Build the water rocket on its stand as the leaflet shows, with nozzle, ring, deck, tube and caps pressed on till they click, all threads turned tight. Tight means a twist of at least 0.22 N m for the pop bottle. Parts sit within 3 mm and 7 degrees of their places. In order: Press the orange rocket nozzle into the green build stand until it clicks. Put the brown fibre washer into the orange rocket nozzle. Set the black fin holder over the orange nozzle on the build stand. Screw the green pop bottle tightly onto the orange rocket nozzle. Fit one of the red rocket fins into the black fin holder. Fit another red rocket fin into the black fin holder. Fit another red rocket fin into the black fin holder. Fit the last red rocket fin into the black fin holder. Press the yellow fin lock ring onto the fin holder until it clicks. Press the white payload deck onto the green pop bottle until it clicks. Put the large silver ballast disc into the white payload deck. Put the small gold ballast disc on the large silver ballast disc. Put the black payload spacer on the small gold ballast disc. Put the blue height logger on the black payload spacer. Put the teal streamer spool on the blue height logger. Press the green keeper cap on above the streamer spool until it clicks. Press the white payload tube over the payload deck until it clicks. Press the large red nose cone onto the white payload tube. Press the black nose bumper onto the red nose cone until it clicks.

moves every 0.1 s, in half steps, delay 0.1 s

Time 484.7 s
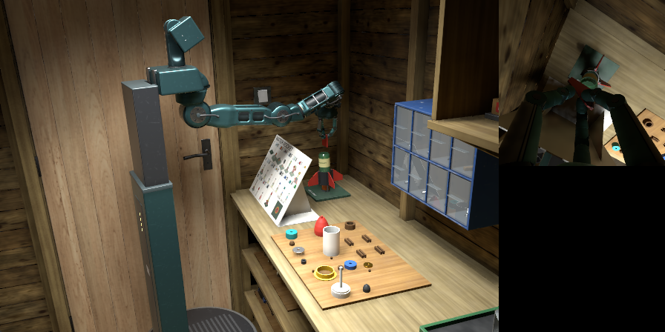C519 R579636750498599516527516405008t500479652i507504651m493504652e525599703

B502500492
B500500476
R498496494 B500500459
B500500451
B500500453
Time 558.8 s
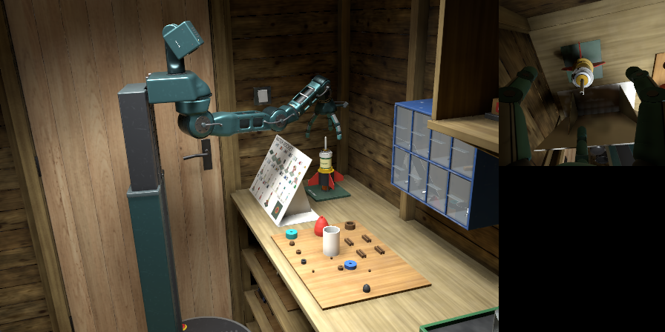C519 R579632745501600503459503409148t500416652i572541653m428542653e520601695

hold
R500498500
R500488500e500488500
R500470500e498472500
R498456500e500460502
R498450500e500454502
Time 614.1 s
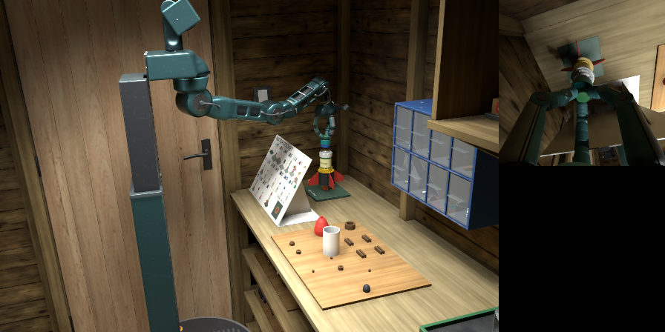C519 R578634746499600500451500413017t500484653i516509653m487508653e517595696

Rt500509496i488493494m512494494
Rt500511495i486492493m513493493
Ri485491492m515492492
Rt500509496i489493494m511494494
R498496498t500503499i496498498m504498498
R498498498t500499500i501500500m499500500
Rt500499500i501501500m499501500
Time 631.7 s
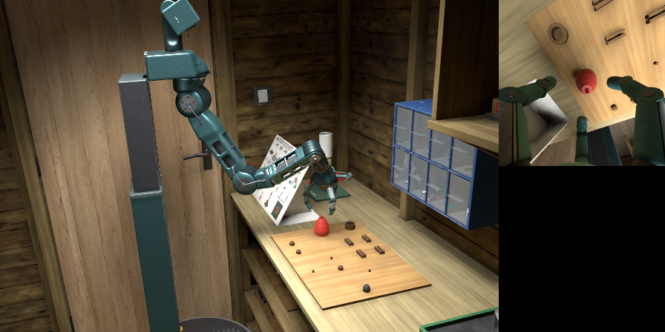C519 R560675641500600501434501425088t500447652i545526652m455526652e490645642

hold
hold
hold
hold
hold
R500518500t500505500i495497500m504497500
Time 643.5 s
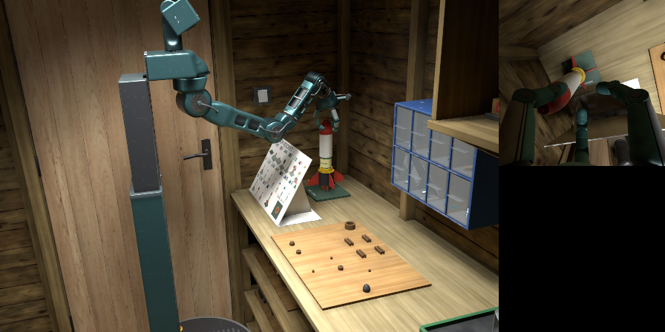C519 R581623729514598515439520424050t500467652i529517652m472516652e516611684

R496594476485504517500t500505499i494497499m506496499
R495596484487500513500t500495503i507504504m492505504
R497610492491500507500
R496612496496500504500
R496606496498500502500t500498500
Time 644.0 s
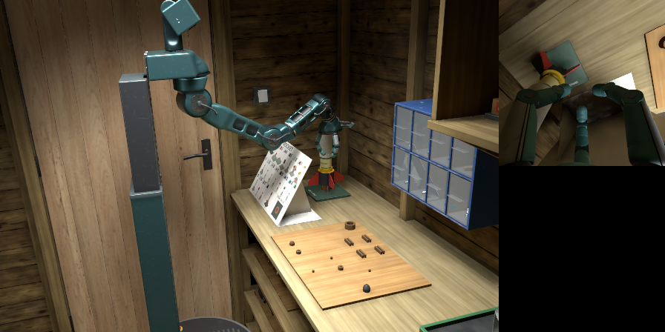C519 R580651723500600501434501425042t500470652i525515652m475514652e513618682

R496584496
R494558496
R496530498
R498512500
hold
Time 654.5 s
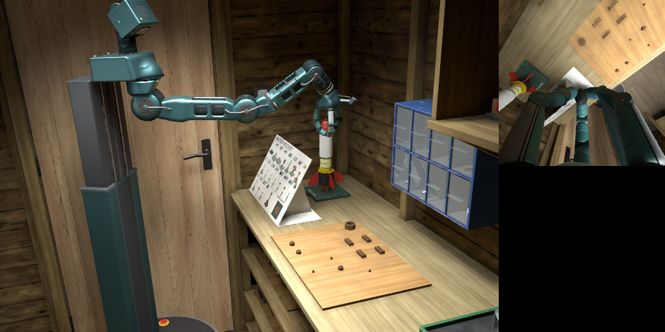C519 R568608660500600500415500447016t500483652i513508652m486508652e494581649

R504502506 B522502549
B527502560
B531503567
R502502502t500511494i487493493 B534503571
B535503571
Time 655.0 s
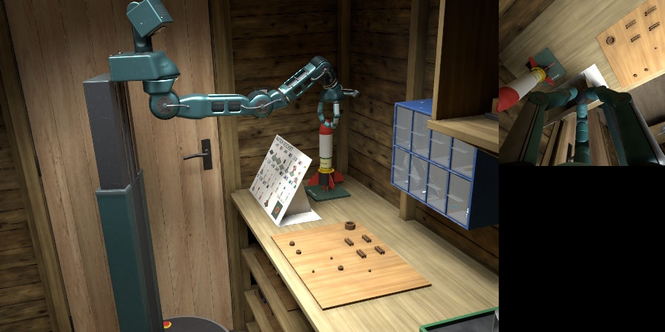C519 R577609696500600500428500431016t500483652i513508652m486508652e506580667

R500500500 B535503568
B532503564
B528502556
B523502544
B517501532
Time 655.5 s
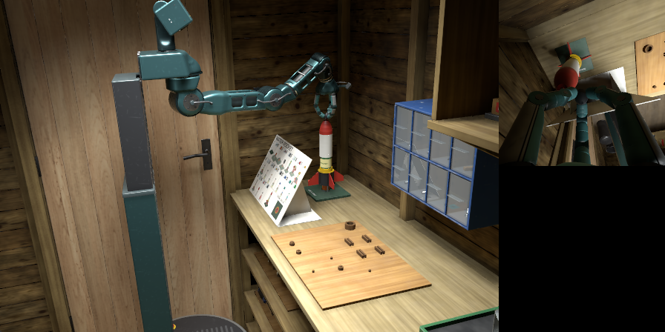C519 R578609739500600500447500415016t500483652i514508652m486508652e516580694

R498496494 B509501518
hold
R498496494
hold
hold
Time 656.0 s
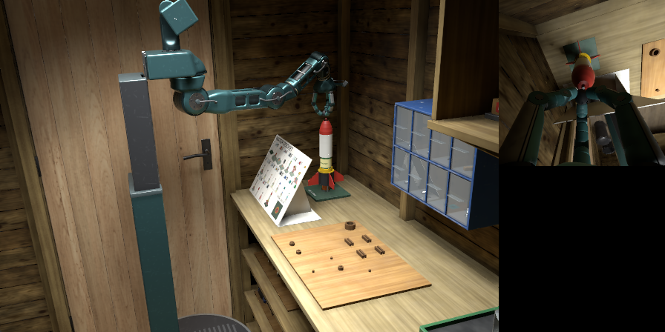C519 R577609746500600500451500413016t500483652i514508652m486508652e518580701

R502502502
hold
hold
hold
R504506494502500502500 B500500500
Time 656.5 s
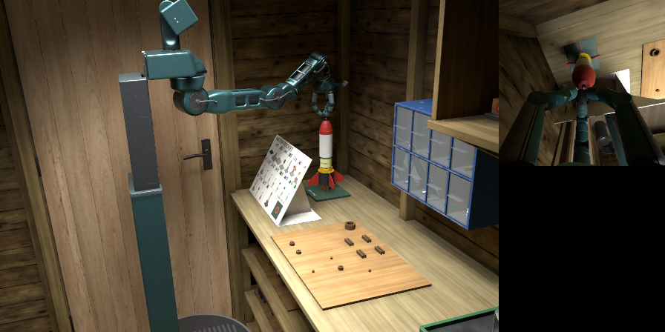C519 R578609746500600500451500413016t500483652i514508652m486508652e518580701

R511514491506500504500
R511516493
R504516496
R498516500
R496514500
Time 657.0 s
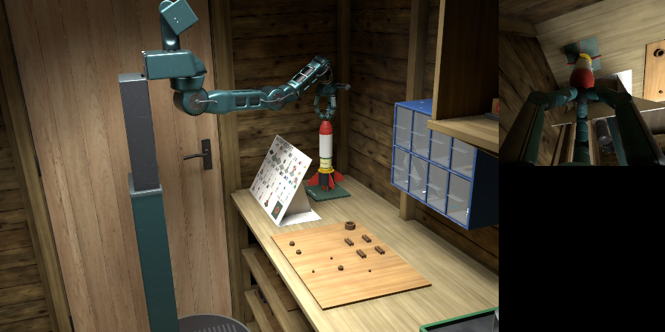C519 R579612745498600503451501413016t500483652i514508652m486508652e519581699

R498508500500500498500
R500502498
hold
hold
R500502500t500513494i484491491m517490491
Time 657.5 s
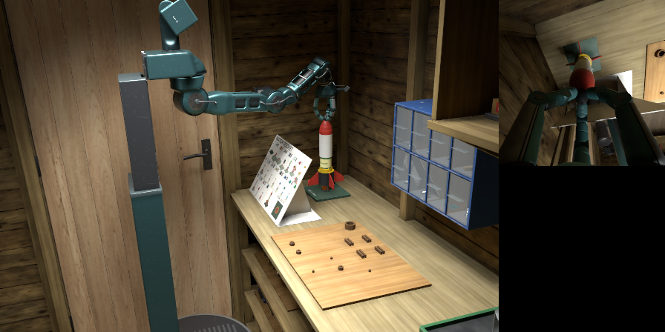C519 R579614745499600503451502413016t500483652i513508652m486508652e518584699

R500504500t500521489i475486483m526485483
R500510500t500524486i471484479m529483478
R500518500t500524486i471484479m529483478
R500530500t500524486m529483478
R502538500
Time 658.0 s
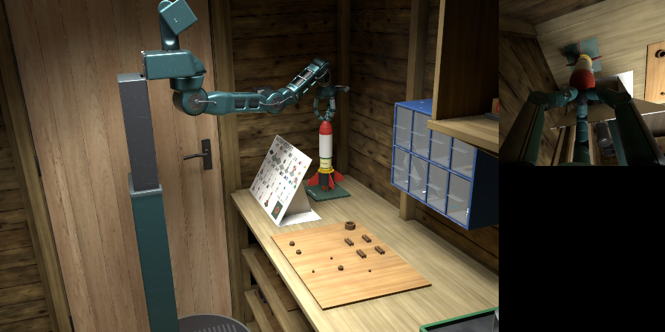C519 R579614745500600503451503413014t500484651i513507651m487508651e518585699

R502544500i471483478
R502546502
R504536502
R504524502
R504516502
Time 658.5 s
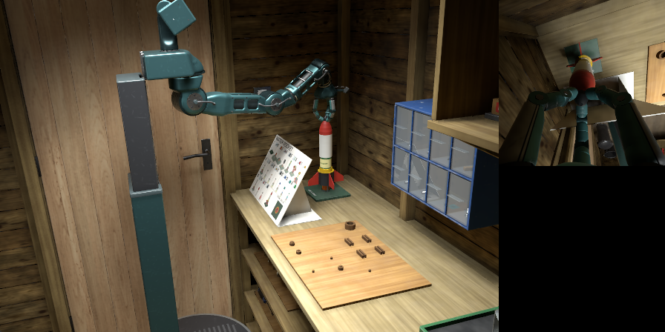C519 R578615745500600504451504413014t500484651i513507651m487508651e518586699

R502508502
R500508500
hold
hold
R500500500
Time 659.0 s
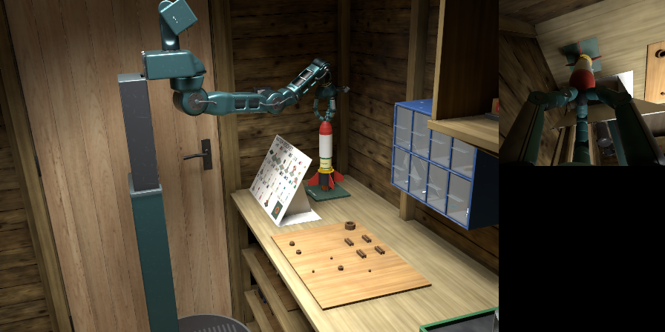C519 R579615745499600503451502413014t500484651i513507651m487508651e518585699

R502492500
hold
R500492500
R498492500
hold
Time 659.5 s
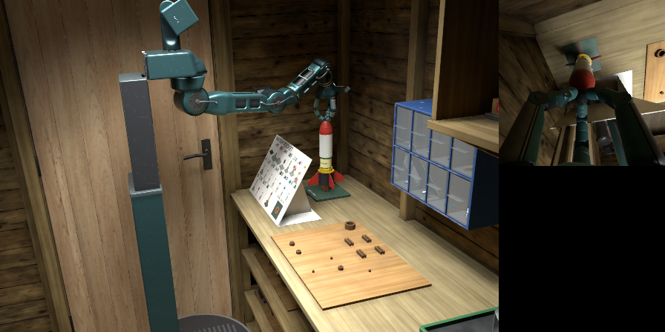C519 R579615745498600502451501413014t500484651i513507651m487508651e518584699

hold
R498496500t500518490i477487485m523487484
R498498500t500506497i492495496m509495496
R498498498t500499500i501500500m499500500
Rt500499500
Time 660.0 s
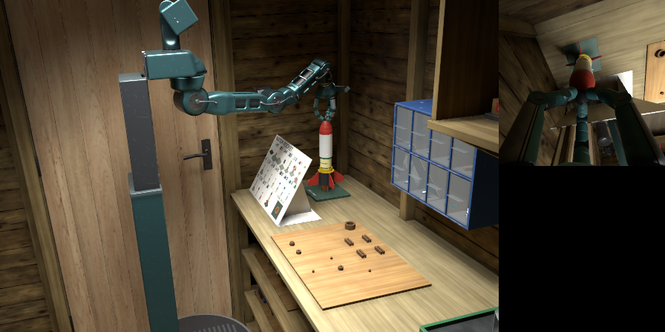C519 R579614745499600503451502413016t500482652i513508652m486508652e518584699

Rt500499500i501501500m499501500
R500500500t500499499i501501499m499501499
R500488500t500495500i505503500m495503500
R498474500t500494500i506503500m494503500
R498470500t500496501i505503501
R500474500
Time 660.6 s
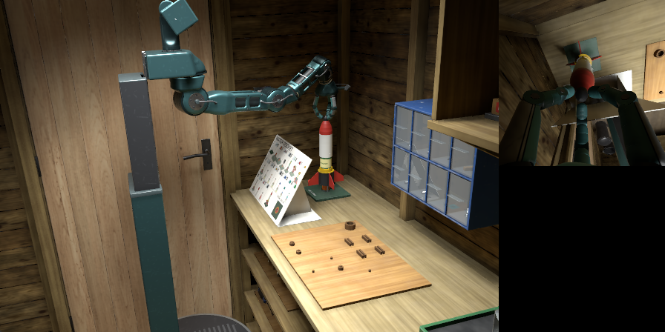C519 R579611745499600503451502413028t500476652i519511652m481511652e519582699

R500484498
hold
R500500500
hold
hold
hold
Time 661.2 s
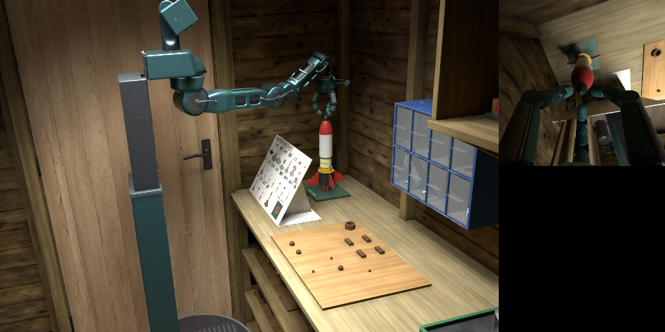C519 R579608745499600503451502413033t500475653i521512652m478513652e519579699

R502478496
R507460489500502500500
R516468471500506500500
R528490452500510500500
R542506425500516500500
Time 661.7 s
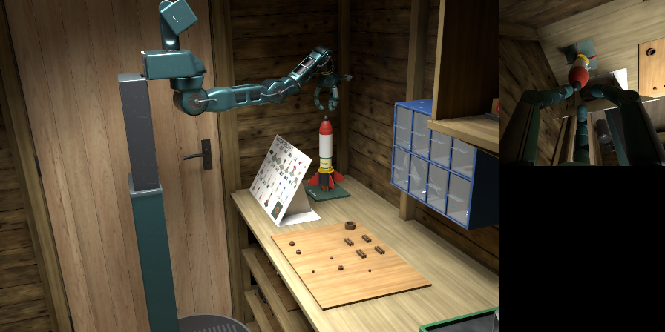C519 R581602741499600503448502414033t500475653i521512652m478513652e520574698

R554518402500520500500
R555524390500522500500
R547522391500520500500
R533516416500516500500
R518510445500510500500
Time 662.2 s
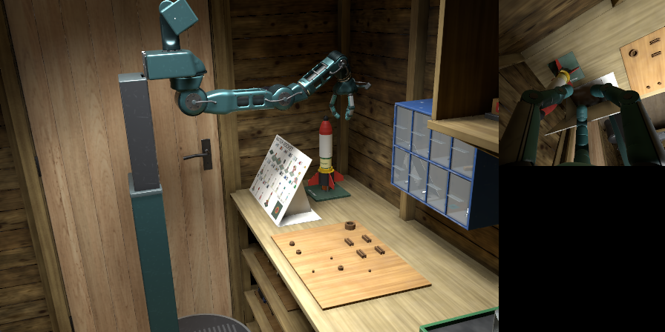C519 R594607714499600503433502425033t500475653i521512652m478513652e526578683

R508506475500506500500
hold
hold
hold
hold
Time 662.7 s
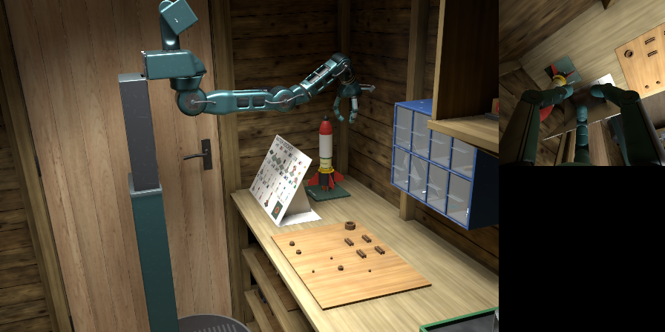C519 R596608709499600503431502428033t500475653i521512652m478513652e527579679

hold
hold
hold
hold
hold
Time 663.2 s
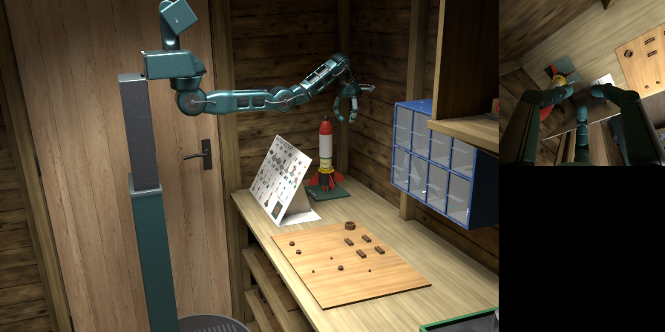C519 R596608709499600503431502428033t500475653i521512652m478513652e527579679

hold
hold
hold
hold
hold
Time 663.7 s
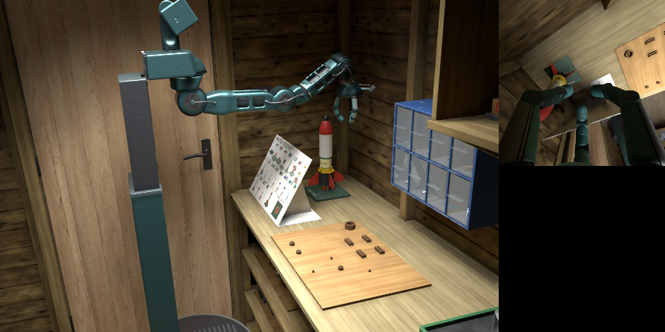C519 R596608709499600503431502428033t500475653i521512652m478513652e527579679

done
